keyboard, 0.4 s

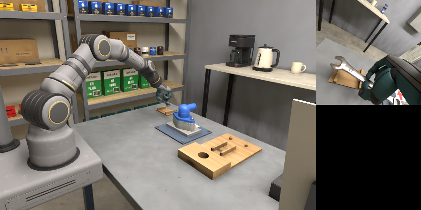R 36 372 1084, -7 99 15, 97 3 26, 3, tips 15 26 91, 16 47 92, 5 37 54. Base. Camera 1266, 1 34 94, 100 -2 0

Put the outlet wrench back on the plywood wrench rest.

> d10 f26 w31 q14 x3
